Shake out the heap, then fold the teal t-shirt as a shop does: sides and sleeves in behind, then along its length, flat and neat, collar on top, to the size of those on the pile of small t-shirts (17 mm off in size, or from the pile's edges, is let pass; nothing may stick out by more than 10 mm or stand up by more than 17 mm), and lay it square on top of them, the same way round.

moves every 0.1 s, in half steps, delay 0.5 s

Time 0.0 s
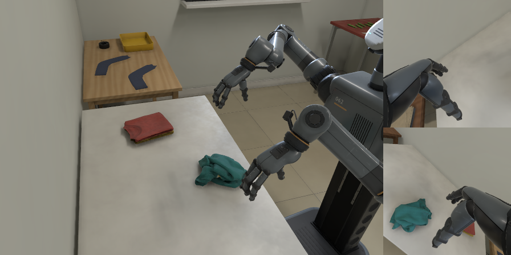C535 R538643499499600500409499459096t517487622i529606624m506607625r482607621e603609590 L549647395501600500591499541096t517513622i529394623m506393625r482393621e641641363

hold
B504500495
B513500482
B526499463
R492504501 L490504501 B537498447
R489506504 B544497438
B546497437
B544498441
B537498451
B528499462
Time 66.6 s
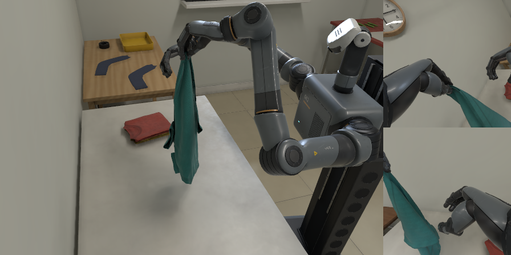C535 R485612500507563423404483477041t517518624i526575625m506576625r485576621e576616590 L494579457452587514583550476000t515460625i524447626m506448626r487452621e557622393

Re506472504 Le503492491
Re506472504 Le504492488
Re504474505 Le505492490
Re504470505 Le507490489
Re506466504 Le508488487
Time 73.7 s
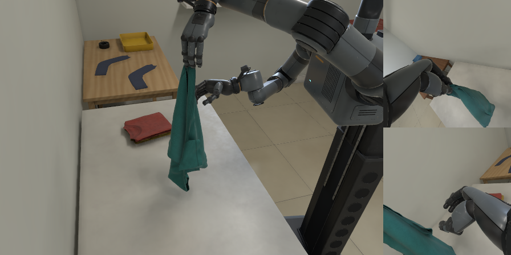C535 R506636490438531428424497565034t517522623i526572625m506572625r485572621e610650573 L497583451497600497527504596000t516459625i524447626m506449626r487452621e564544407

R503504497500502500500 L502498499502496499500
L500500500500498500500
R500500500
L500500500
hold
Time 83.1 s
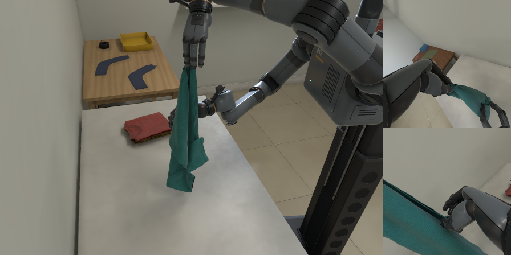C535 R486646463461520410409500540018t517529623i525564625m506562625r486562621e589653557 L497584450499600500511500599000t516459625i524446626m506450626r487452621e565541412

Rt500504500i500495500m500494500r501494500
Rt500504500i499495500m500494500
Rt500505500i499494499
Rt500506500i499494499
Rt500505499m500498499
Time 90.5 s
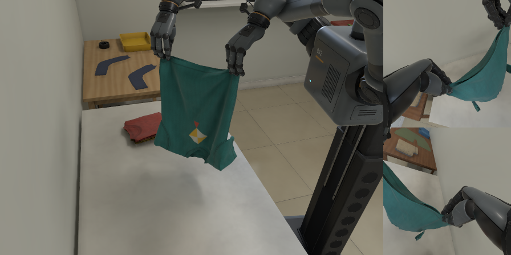C535 R477593490500600500464500407000t515539624i524551625m506548625r487548621e556550559 L531593460500600500572500569000t516459625i524446626m506449626r487452621e586527395

hold
hold
hold
hold
hold
hold
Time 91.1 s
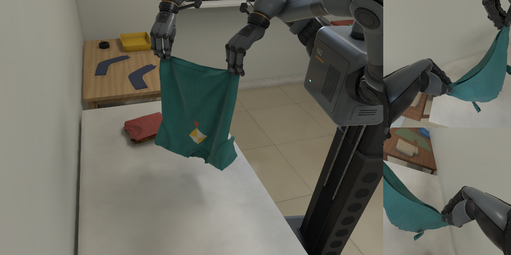C535 R477593490500600500464500407000t515539624i524551625m506548625r487548621e556550559 L531592460500600500572500569000t516459625i524446626m506449626r487452621e586527395

R498500501 L502500499
R494500502 L506500498
R495500504 L507500496
R493492498 L503492491
R482456470 L487454468
R475432451 L476430453
R497486486 L496488487
R520548527 L518550528e485494526
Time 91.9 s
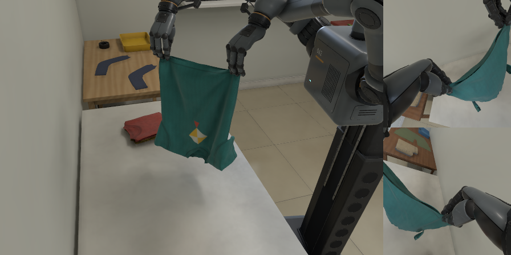C535 R476593490500600500464500407000t515539624i524551625m506548625r487548621e556551559 L532593459500600500572500569000t516459625i524446626m506449626r487452621e586527395

R503512516 L503512516
R482452485 L482450485
R498488494 L498488494
R520546515 L520550515
R506510498 L506512498
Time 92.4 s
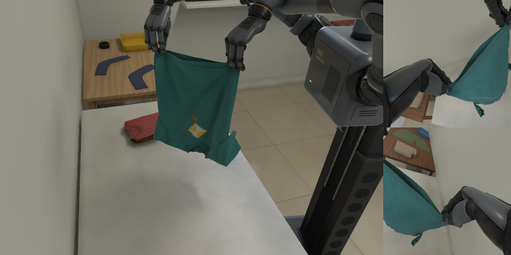C535 R473585485500600501464501407000t515539624i524551625m506548625r487548621e553550552 L530585453500600501572500569000t516459625i524446626m506449626r487452621e589528390

R482452477 L482452478e521498480
R497490499e498492488 L497488499
R523556532e521502552 L523556532
R521554537 L522556535
R506520525 L509518520
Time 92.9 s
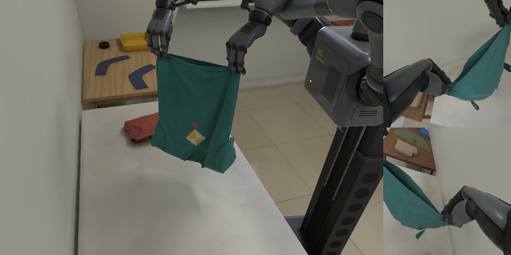C535 R475590487500600501464501407000t515539624i524551625m506548625r487548621e554551556 L531590456500600500572500569000t516459625i524446626m506449626r487452621e588527392

hold
L501500496
hold
hold
R502498499
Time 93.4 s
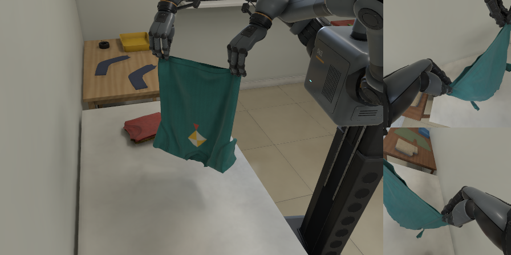C535 R475592490500600500464500407000t515539624i524551625m506548625r487548621e555551558 L532592459500600500572500569000t516459625i524446626m506449626r487452621e587527394

R499500504
R499500504
hold
hold
L503500495
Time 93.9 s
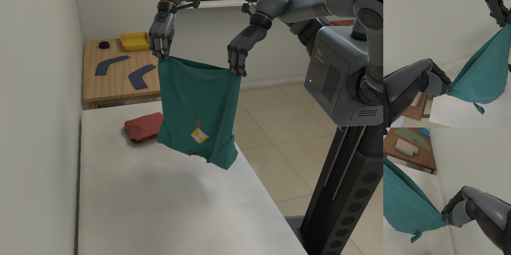C535 R475593490500600501464500407000t515539624i524551625m506548625r487548621e556551559 L532593458500600500572500569000t516459625i524446626m506449626r487452621e587527394

hold
L501498502
hold
hold
hold
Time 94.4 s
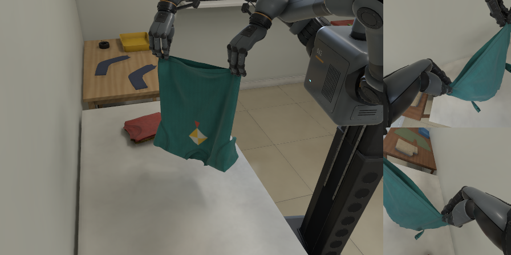C535 R475593491500600500464500407000t515539624i524551625m506548625r487548621e555551559 L532593459500600500572500569000t516459625i524446626m506449626r487452621e587527394

hold
hold
hold
hold
hold
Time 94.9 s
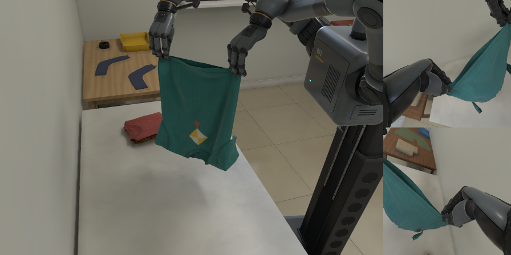C535 R475593491500600500464500407000t515539624i524551625m506548625r487548621e555551559 L532592459500600500572500569000t516459625i524446626m506449626r487452621e587527394

hold
hold
hold
hold
hold
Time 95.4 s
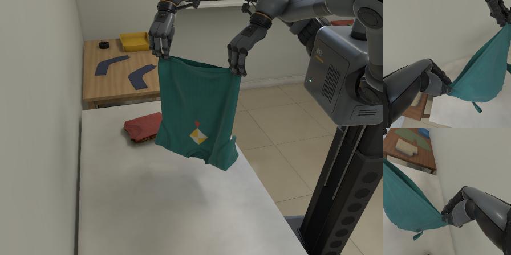C535 R475593491500600500464500407000t515539624i524551625m506548625r487548621e555551559 L532592459500600500572500569000t516459625i524446626m506449626r487452621e587527394

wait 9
R507502508 L506504506
R512506517502500499500 L512506517502502499500
R518508530 L519508532501506497500
R526512540504500499500 L526512540501508497500
R531514549 L530516547503508497500
R535516554503500497500 L534518552503508495500
R535518554505500496500 L535518554503510495500
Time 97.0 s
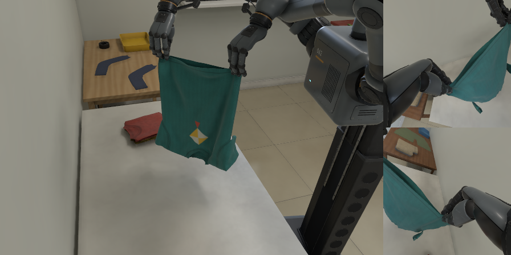C535 R475593491500600500464500407000t515539624i524551625m506548625r487548621e556551559 L532592459500600500572500569000t516459625i524446626m506449626r487452621e587527394

R535518554506498498500 L533518556505510496500
R535518554506498498500 L535518554504510494500e492494539
R535518554505500496500 L534518552503510495500e493494542
R535518554505500496500 L535518554503510497500e492496540
R535518554506500498500 L535518554503510497500
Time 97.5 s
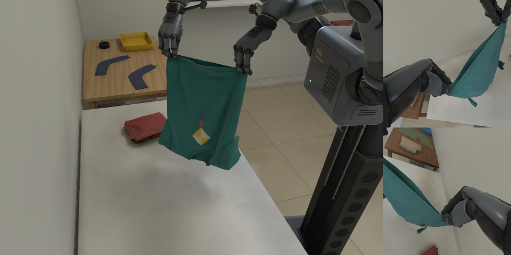C535 R483597502501600503464503407000t515539624i524551625m506548625r487548621e563550569 L540597470503600502576497564000t516459625i524446626m506449626r487452621e584526401

R534516552506500498500 L535518554504508494500
R533516550 L534518552504508494500
R530516547503500497500 L530516547503508497500
R527514542505500496500 L526514540503508497500
R521510531 L521510531501506497500
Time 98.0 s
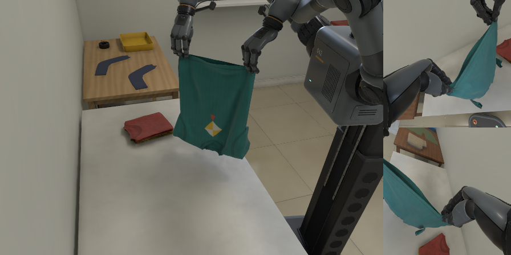C535 R493602518503600508464509407000t515539624i524551625m506548625r487548621e572552580 L550602486507600504582492557000t516459625i524446626m506449626r487452621e581524412

R515506518 L513506521502504499500
R507502508502500499500 L507502508502502499500
L502502499
R499500498
hold
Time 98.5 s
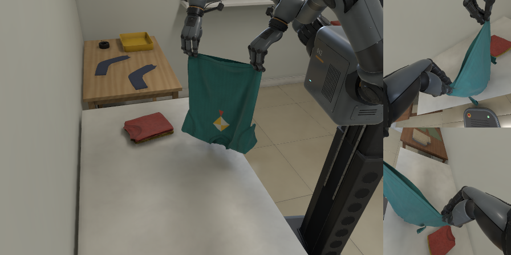C535 R501607532505599512464513408000t515539624i524551625m506548625r487548621e582555588 L558607500511599506586487550000t516459625i524446626m506449626r487452621e579525423

hold
hold
L501498502
hold
hold
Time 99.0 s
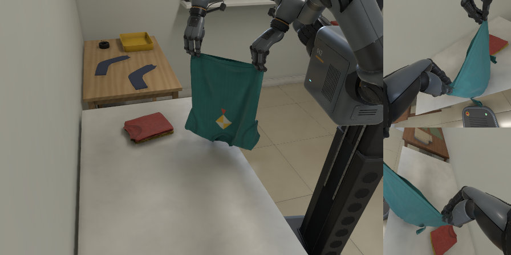C535 R503607534505599513464514408000t515539624i524551625m506548625r487548621e584556589 L560608503512599507587486548000t516459625i524446626m506449626r487452621e578526426

hold
hold
hold
hold
hold
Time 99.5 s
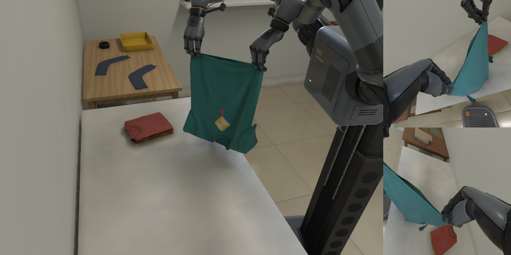C535 R503608534505599513464514408000t515539624i524551625m506548625r487548621e584556589 L560607503512599507587486548000t516459625i524446626m506449626r487452621e578526426

hold
hold
hold
hold
hold
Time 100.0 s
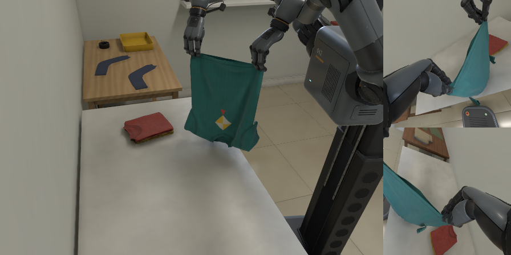C535 R503608534505599513464514408000t515539624i524551625m506548625r487548621e584556589 L560607503512599507587486548000t516459625i524446626m506449626r487452621e578526426

hold
hold
hold
hold
hold
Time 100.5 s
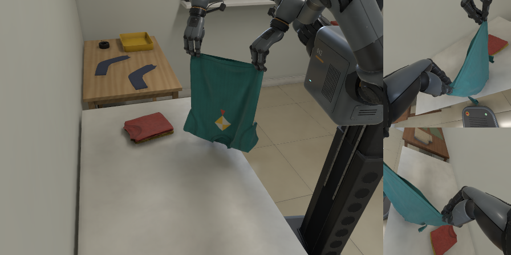C535 R503608534505599513464514408000t515539624i524551625m506548625r487548621e584556589 L560607503512599507587486548000t516459625i524446626m506449626r487452621e578526426

hold
hold
hold
hold
hold
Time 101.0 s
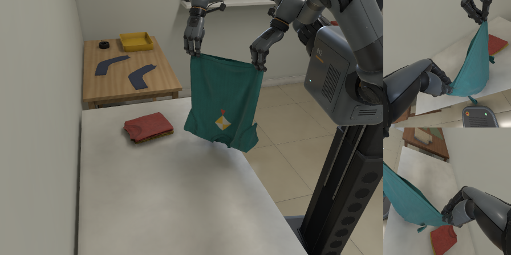C535 R503608534505599513464514408000t515539624i524551625m506548625r487548621e584556589 L560607503512599507587486548000t516459625i524446626m506449626r487452621e578526426

hold
hold
hold
hold
hold
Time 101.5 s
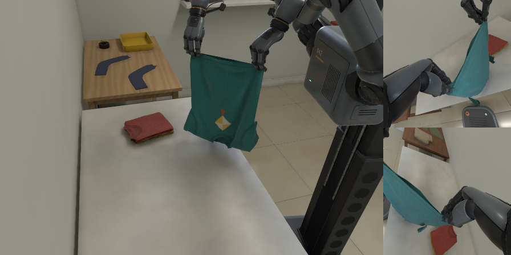C535 R503608534505599513464514408000t515539624i524551625m506548625r487548621e584556589 L560607503512599507587486548000t516459625i524446626m506449626r487452621e578526426

hold
hold
hold
hold
hold
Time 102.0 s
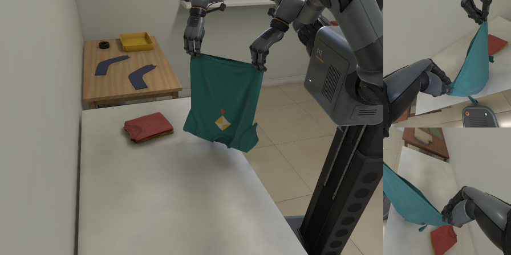C535 R503608534505599513464514408000t515539624i524551625m506548625r487548621e584556589 L560607503512599507587486548000t516459625i524446626m506449626r487452621e578526426

hold
hold
hold
hold
hold
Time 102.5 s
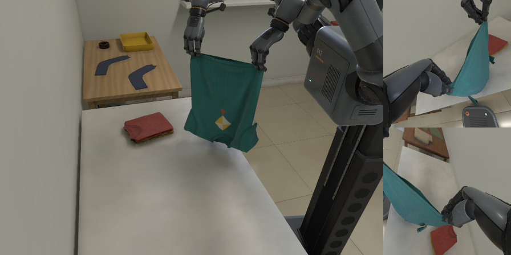C535 R503608534505599513464514408000t515539624i524551625m506548625r487548621e584556589 L560607503512599507587486548000t516459625i524446626m506449626r487452621e578526426

hold
hold
hold
hold
hold
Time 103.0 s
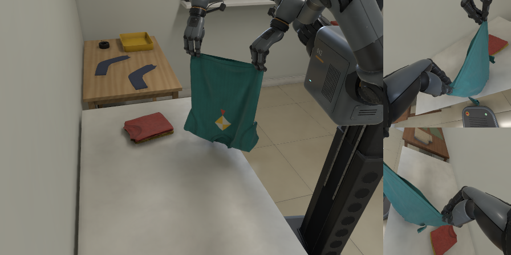C535 R503608534505599513464514408000t515539624i524551625m506548625r487548621e584556589 L560607503512599507587486548000t516459625i524446626m506449626r487452621e578526426

hold
hold
hold
hold
hold
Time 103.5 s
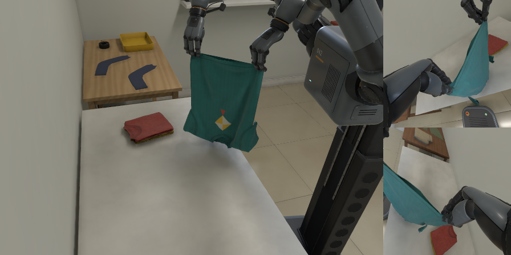C535 R503608534505599513464514408000t515539624i524551625m506548625r487548621e584556589 L560607503512599507587486548000t516459625i524446626m506449626r487452621e578526426

hold
hold
hold
hold
hold
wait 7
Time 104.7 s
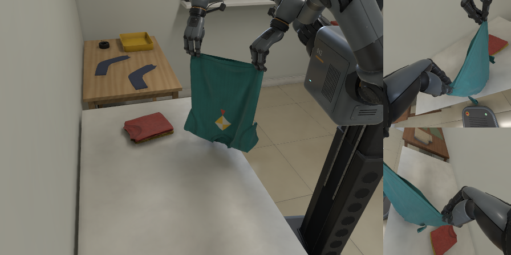C535 R503608534505599513464514408000t515539624i524551625m506548625r487548621e584556589 L560607503512599507587486548000t516459625i524446626m506449626r487452621e578526426

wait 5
R497502492 L498502494
R494506487 L494506487500498500500
R489510478502500499500 L489510478501496497500
R484514472504500499500 L484514472
R480518466504500499500e471486476 L480518466503496497500
R481522462504500499500 L479522463503494497500
R482522464 L481524462501494497500e497504473
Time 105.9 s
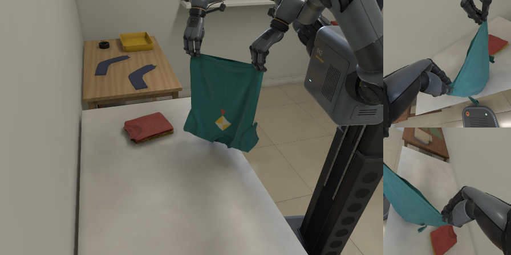C535 R503608534505599513464514408000t515539624i524551625m506548625r487548621e584556589 L560608502512599507586486548000t516459625i524446626m506449626r487452621e578526425

R483526468502500499500 L482526466499494498500
R484528470502502499500 L482526470500496500500
R484528470 L482528470502496499500
R483530468 L483530468501496497500
R483532468503502501500 L483530468499494498500
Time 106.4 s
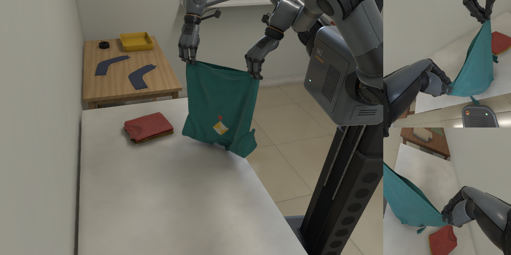C535 R498613525506598516464517408000t515539624i524551625m506548625r487548621e577553584 L555613494514599509584483552000t516459625i524446626m506449626r487452621e576528418

R484534470 L484532470500494500500
R484532472500502500500 L484534470502496499500
R484532472500502500500 L484534472502496499500
R484534472502502499500 L484534472500494500500
R486534471 L485534469500494500500
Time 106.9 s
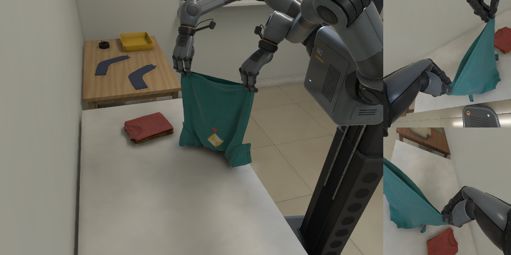C535 R493621516507598517463519409000t515539624i524551625m506548625r487548621e568554578 L550621485516598511581481555000t516459625i524446626m506449626r487452621e575530412

R486534471500502500500 L484534470502496499500
R484534470501504502500 L484532470502496499500e496510487
R484534470 L484532470500496500500
R484532472500502500500 L484532472500496500500
R484532472500502500500 L484532472500496500500
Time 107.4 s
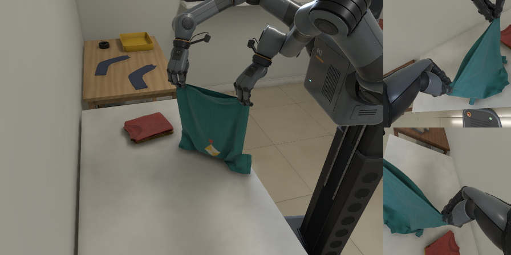C535 R489630508509598519462521410000t515539624i524551625m506548625r487548621e561556571 L545630477515598512578481559000t516459625i524446626m506449626r487452621e572534408

R484532470 L484532470500496500500
R485532469500502500500 L485532469
R484532472501504502500 L484532470500498500500
R484532472 L484534470500496500500
R486532471500502500500 L484532470
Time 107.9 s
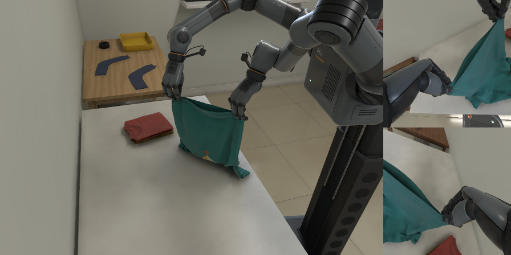C535 R484640500509598519460521411000t515539624i524551625m506548625r487548621e554560564 L541640469516598513576479562000t516459625i524446626m506449626r487452621e570538403

R484532470 L484532472500496500500
R484534472500502500500 L484532472e496514493
R484534472501504502500 L484532470500496500500
R484532472 L484532470
R484530472 L484532472501498502500
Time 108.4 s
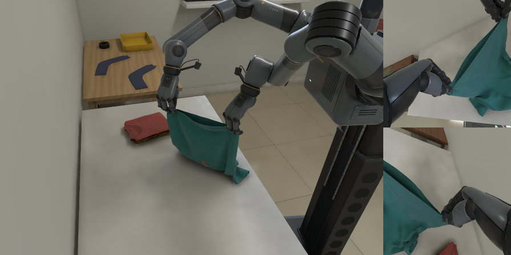C535 R480649492509598519458521412000t515539624i524551625m506548625r487548621e548566556 L536649460516598514574479564000t516459625i524446626m506449626r487452621e568543399

R487530473498502501500 L487530473501498502500
R488526477 L488524477500496500500
R491520484500502500500 L491518484
R494512489 L494512489
L498506494
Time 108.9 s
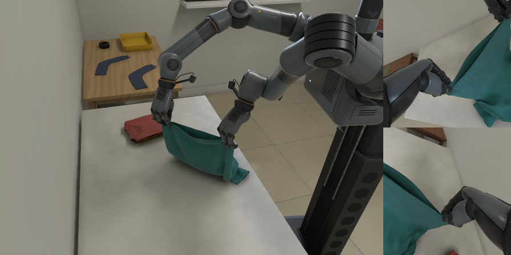C535 R475658484510598519455522413000t515539624i524551625m506548625r487548621e543573547 L532658452515598514572479567000t516459625i524446626m506449626r487452621e566547396

R501500497
hold
hold
hold
hold
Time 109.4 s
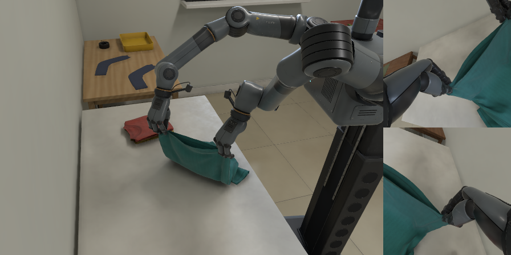C535 R472664479510598519454521414000t515539624i524551625m506548625r487548621e541579541 L529664447515598515570479568000t516459625i524446626m506449626r487452621e565551393

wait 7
Re502498499 L500498500e505500503
R500498500e503502501 Le509502501
Re503506503 Le509508497
Re503508503 Le511510494
Re503510503 Le513512496
Re503512503 Le515512495
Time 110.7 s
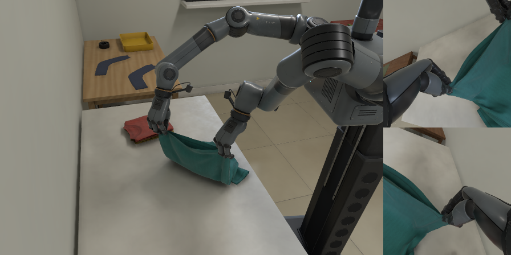C535 R472664479510598519454521414000t515539624i524551625m506548625r487548621e541580540 L529664447515598515570479568000t516459625i524446626m506449626r487452621e565552393

Re504512505 Le516514492
Re506514504 Le518518492
R500498500e505516503 Le520520491
Re505518503 Le520522491
Re506520504 Le520522491
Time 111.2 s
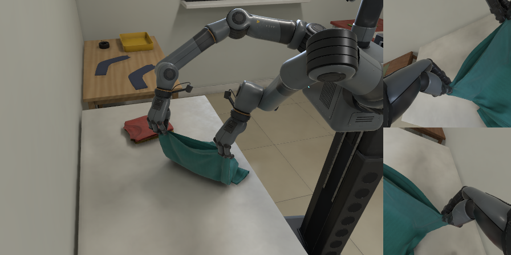C535 R472664479510598519454521414000t515539624i524551625m506548625r487548621e541581541 L529664447515598515570479568000t516459625i524446626m506449626r487452621e568554392

Re505520503 Le521522493
Re505520503 Le521524493
R500500500e507520502 Le521526493
Re506522500 Le521526493
Re506524500 Le521528493
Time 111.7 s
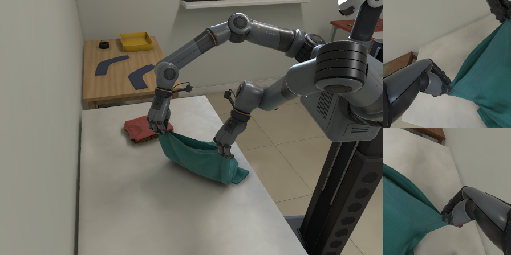C535 R472664479510598518454521414000t515539624i524551625m506548625r487548621e543586542 L529664447515598515570479568000t516459625i524446626m506449626r487452621e573559390

Re506524500 Le518530492
Re506524500 Le518530492
Re506524500 Le517528494
Re506524498 Le518528496
Re506524498 L502500499e518530496
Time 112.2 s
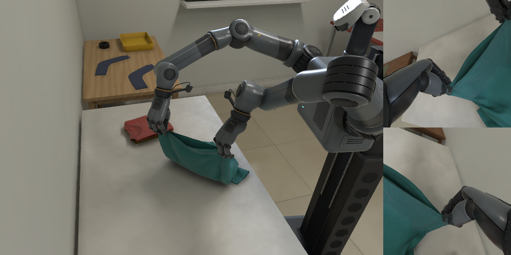C535 R472664479510598519454521414000t515539624i524551625m506548625r487548621e544592542 L529664447515598515570479568000t516459625i524446626m506449626r487452621e579565388

Re506524498 Le515530495
R500500500e504520499 Le511526496
Re503518497 L500500500e510520499
Re503514497 Le506516500
Re501512497 Le504514501
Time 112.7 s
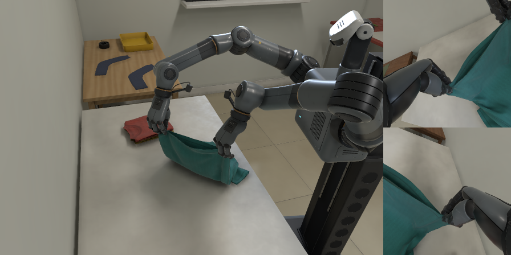C535 R472664479510598518454521414000t515539624i524551625m506548625r487548621e546598542 L529664447515598515570479568000t516459625i524446626m506449626r487452621e584574386

Re502510499 Le504512501
R500502500
hold
hold
hold
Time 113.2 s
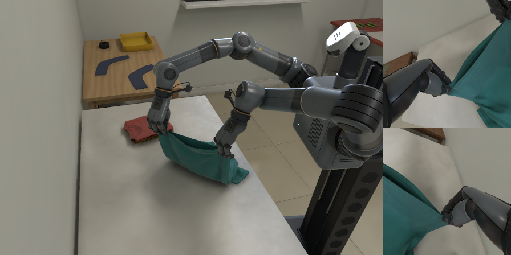C535 R472664479510598518454521413000t515539624i524551625m506548625r487548621e547604542 L529663447515598515570479568000t516459625i524446626m506449626r487452621e587580385

hold
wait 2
R504500501 L504502501 B502500500
R511500501 L511502501 B505500500
R514500504 L515500501 B508500501
R519502500 L519500500 B510500502
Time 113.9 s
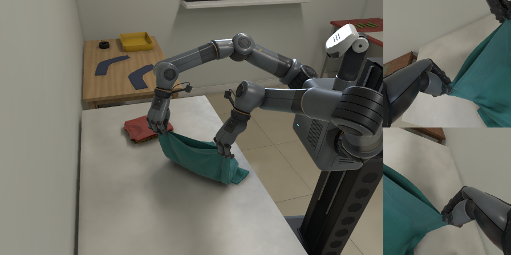C535 R472664479510598518454521414000t515539624i524551625m506548625r487548621e547605542 L529663447515598515570479568000t516459625i524446626m506449626r487452621e588581385

R524500496 L525500500 B512500503
R527498497 L529500499500498500500 B514500504
R527500499 L527500499 B514500504
R525500500 L525500500 B513500504
R523500501 L524500503 B512500504
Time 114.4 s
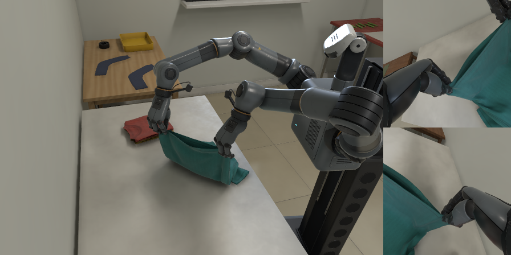C535 R473664480510598518454521414000t515539624i524551625m506548625r487548621e547604544 L529664448515598515571479567000t516459625i524446626m506449626r487452621e586581384

R522500503 L522500503 B511500503
R518500503 L517500501 B508500502
R509498503 L511500501 B505500502
R506498504 L505500503
L501498504500502500500
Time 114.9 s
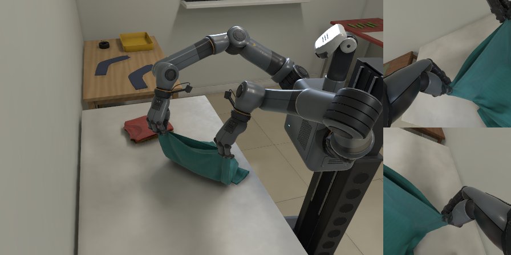C535 R472664478510598518454521414000t515539624i524551625m506548625r487548621e542600547 L529664447514598515570479568000t516459625i524446626m506449626r487452621e582581381

R502500506 L499498504
R500500506500502500500 L499500504
R499500504
R501500502
hold
